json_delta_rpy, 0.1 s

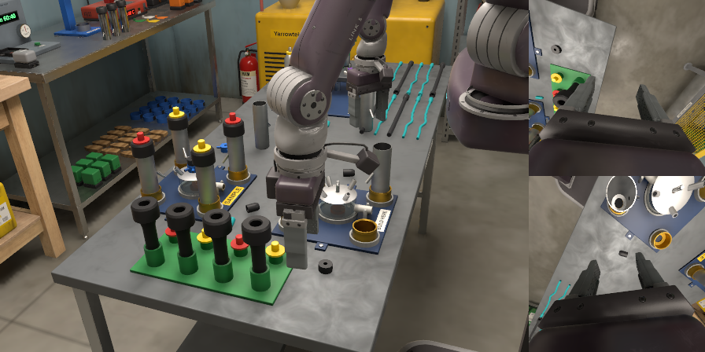R 336 -110 183, 0 1 -100, 68 73 1, 64. L 305 472 230, 0 0 -100, -11 99 0, 74. Base. Camera 102 1049 681, 36 -80 -48, -92 -38 -6

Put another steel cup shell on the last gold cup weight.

{"right": {"position": {"x": 5.4, "y": -23.6, "z": 1.2}, "rotation": {"roll": 0.1, "pitch": 0.0, "yaw": -1.4}}}
